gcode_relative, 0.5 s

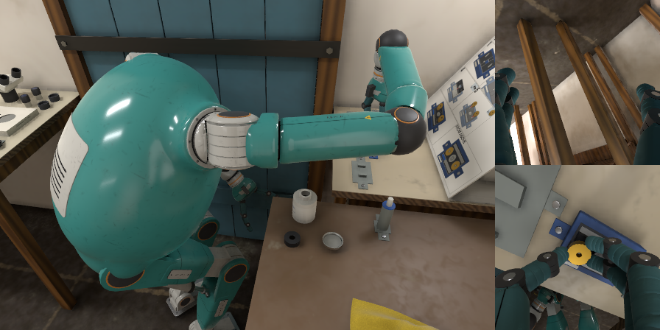R 590 -196 807, 0 1 -100, -21 -98 -2, 17, tips 0 -17 145, 12 16 146, -12 17 146. L 310 -29 457, 32 -62 -72, 92 2 40, 126, tips 0 75 145, 12 -74 147, -12 -74 147. Base. Camera -152 -727 1353, 39 67 -63, 84 -53 -5

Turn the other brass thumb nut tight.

T1 G91 G1 X0.4 Y-1.4 Z-1.0 A-0.4 B0.7 C-63.6 S2.0
